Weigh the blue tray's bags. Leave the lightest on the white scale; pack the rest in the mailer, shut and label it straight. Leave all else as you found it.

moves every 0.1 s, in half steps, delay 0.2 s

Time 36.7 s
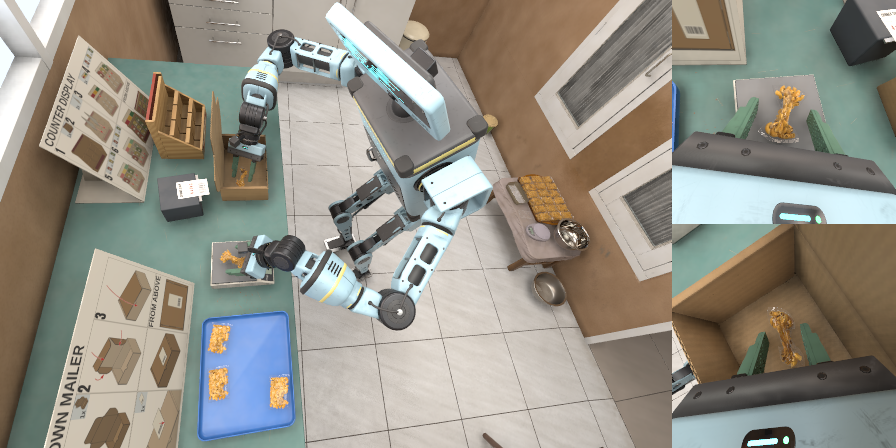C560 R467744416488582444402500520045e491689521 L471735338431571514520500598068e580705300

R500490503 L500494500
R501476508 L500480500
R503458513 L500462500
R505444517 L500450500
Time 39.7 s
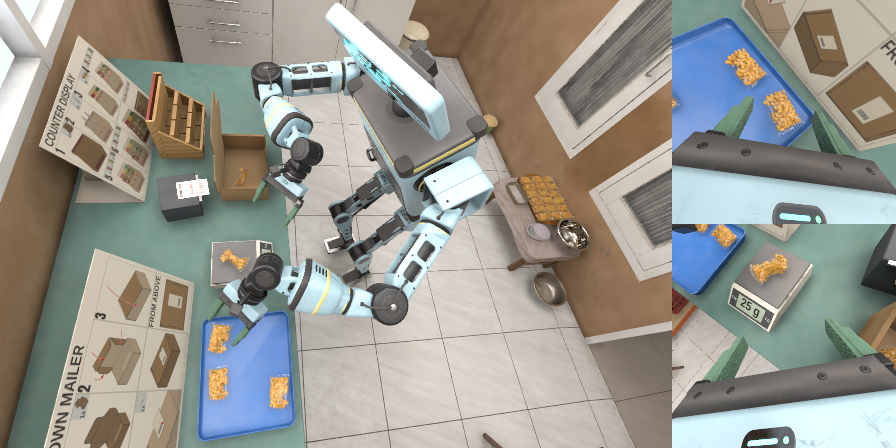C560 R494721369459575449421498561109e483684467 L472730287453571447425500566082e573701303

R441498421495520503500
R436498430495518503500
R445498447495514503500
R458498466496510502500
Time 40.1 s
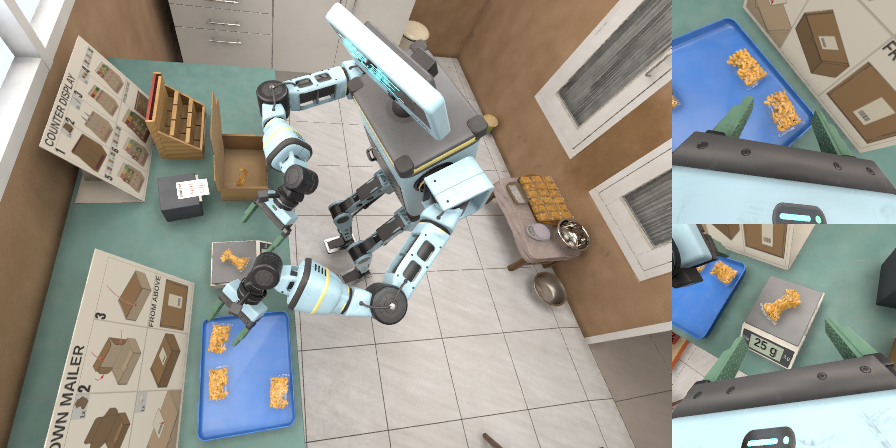C560 R485721349449573454432499573109e490685448 L472730287454571447425500566082e572701303

R477498484
hold
R497500500
hold
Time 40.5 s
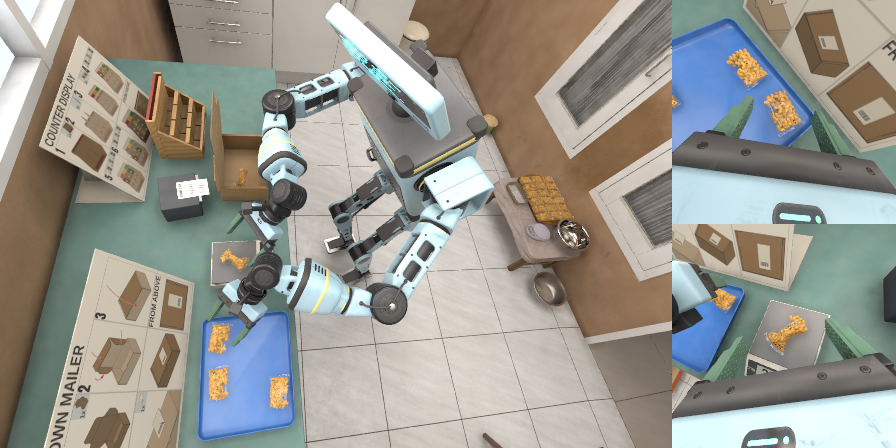C560 R476721340445571456438500578109e494684440 L472730287454571447425500566082e572701303

R497504500500502500500 L500502497
R491516495500510500500 L492514488
R484532487500518500500 L485528480
R481546485500522500500 L487544481
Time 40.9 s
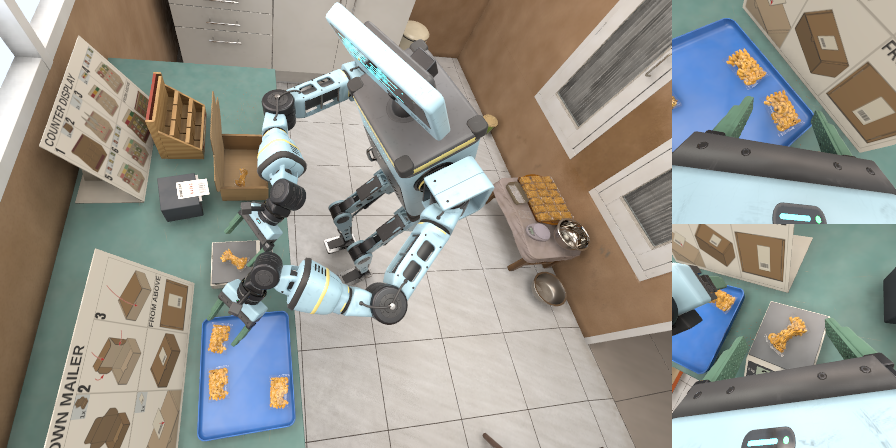C560 R476721340444571456438500579109e494685440 L471730287454571447425500566082e572701303

R483550489499520502500 L492554488
R489546494499514502500 L497552495
R496538499500506500460 L498540499502502501460
R500524500500500500460 L500524500500502500460
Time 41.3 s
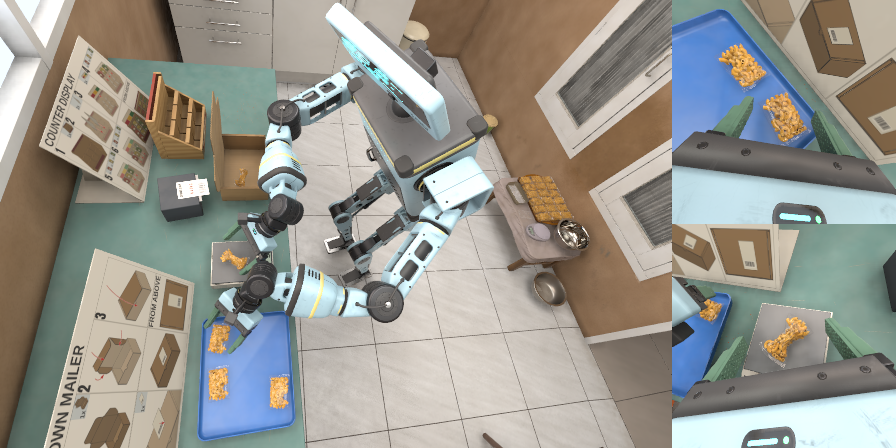C560 R472730338439571465450500587109e500689434 L469739283454571447425501566082e571704305

R500512500500500500460 L500512500500500500460
R499502502500500500460 L500504500500500500490
R500500500500500500490 L501502498500500500490
R500500500500500500490 L501500498500500500490
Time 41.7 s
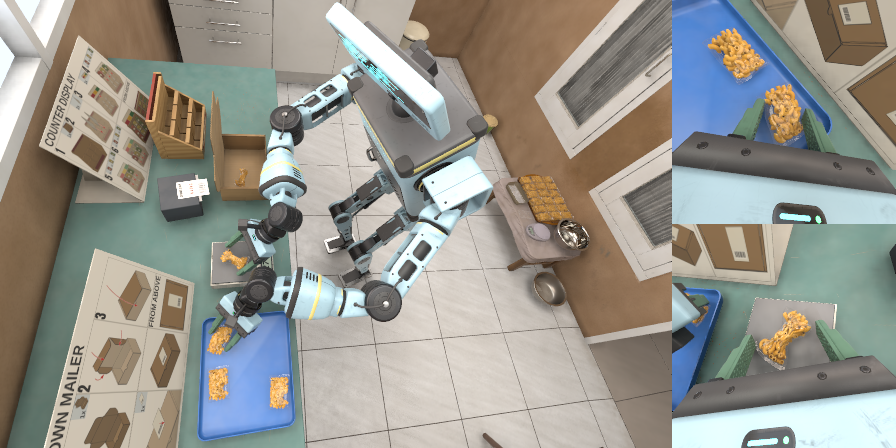C560 R472735337438571466453500588077e501692433 L468744283453571448425500567046e571706306

R500500500500500500490 L500500500500500500490
R500500500500500500490 L500500500500500500490
R500500500500500500490 L500500500500500500490
R500500500500500500490 L500500500500500500490
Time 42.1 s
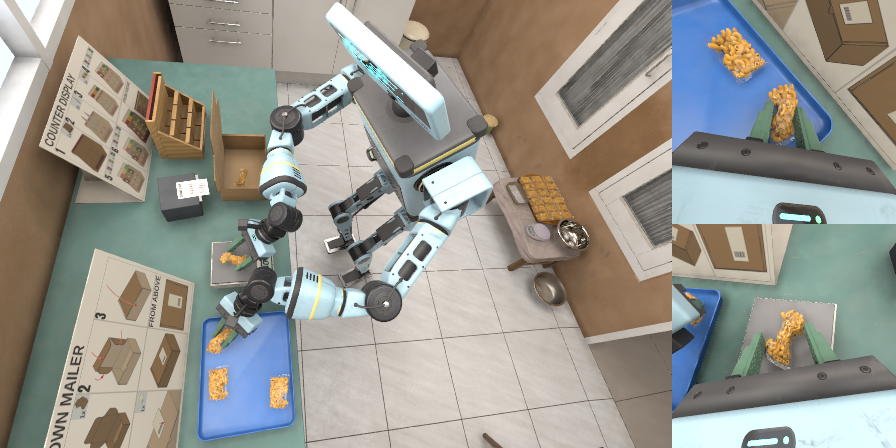C560 R472735338438571466453500588053e501692433 L469744283453571448426500567029e571707306

R500500500500500500490 L500500500500500500490
R500500500500500500490
R500500500500500500490
R500500500500500500490
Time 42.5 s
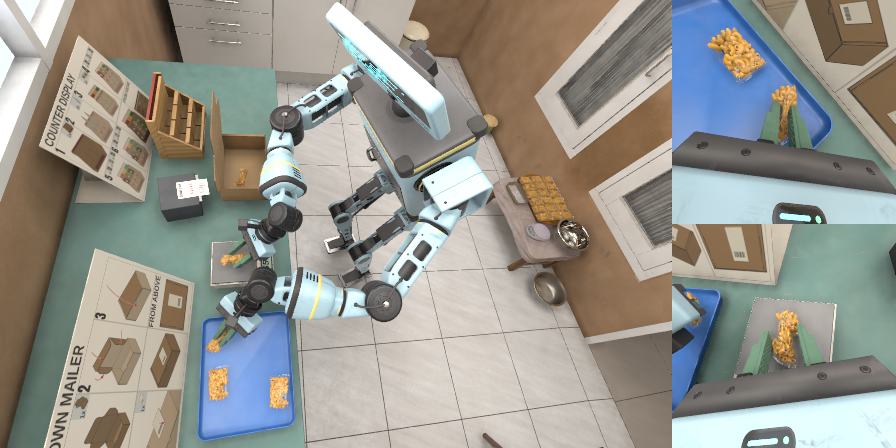C560 R472735338438571466453500588036e501692433 L469744283453571448426500567013e572707306

R500500500500500500490
R500500500500500500490
R498500499500500500492 L498502499500500500503
hold
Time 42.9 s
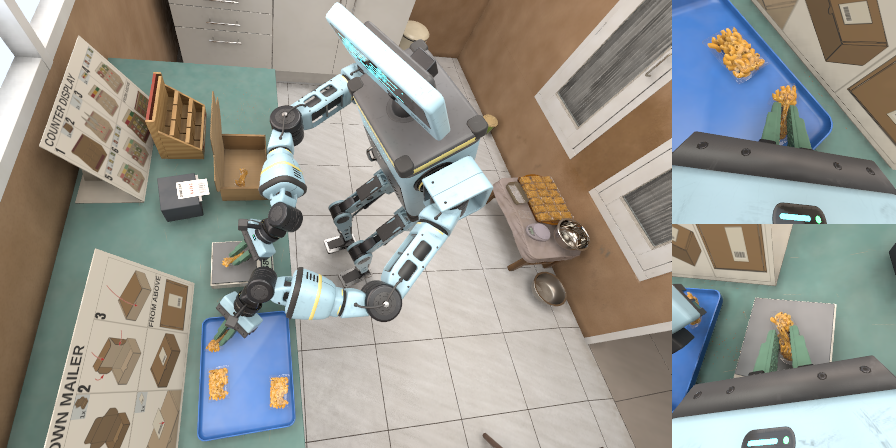C560 R472735338438571466453500588017e501692433 L469744283453571448426500567010e572707306

L500500500
L500500500500500500497
hold
hold
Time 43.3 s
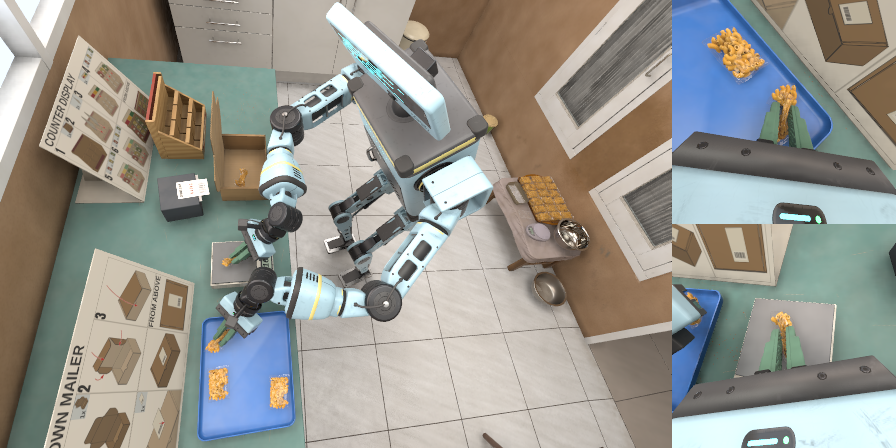C560 R472735337438571466453500588008e501692433 L468745283453571448426500567014e571707306

R500498500 L500498500
R500478503 L499478502
R499456507500498500496 L501456506500502500500
R500438526500494500500 L500436523500512500500
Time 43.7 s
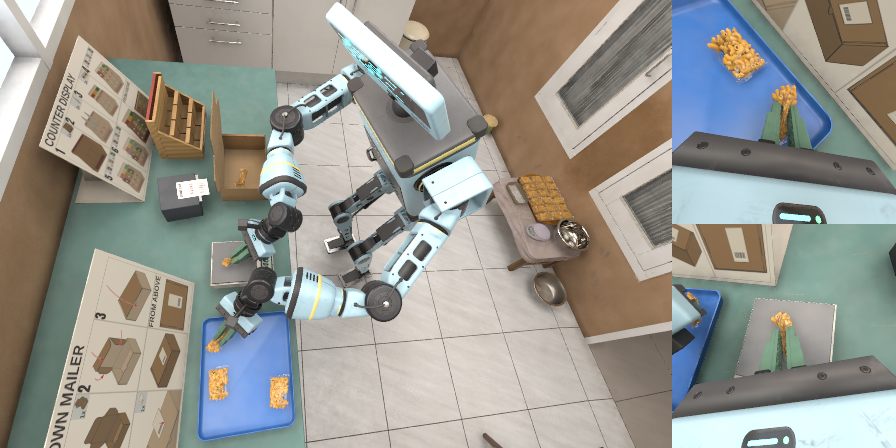C560 R472735337438571466453500588008e501691433 L469744283453571448426500567011e571707306

R499436548500488500500e453464557 L500432544500524500500
R498454576500482500500 L500446570500538500500
R496480597501478498500 L499466587500548500500
R496496607501476498509 L500482595500554500500
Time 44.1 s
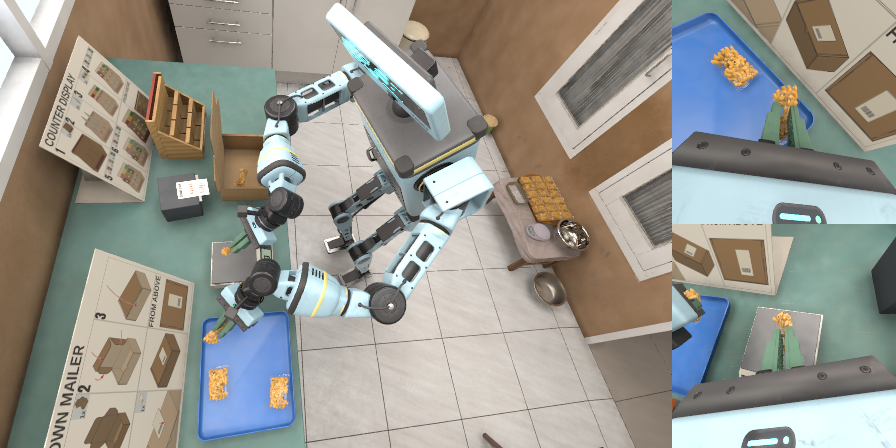C560 R472723343439570463448500586005e495685440 L469732288448571452432500573011e573702303

R497502608501474498500 L500488598500554500497e521494486
R497504608501474498509 L503492598500554500500e516494490
R496504610501474498500 L503492601502554501500e511496493
R497504608501474498500 L505494599502554501500
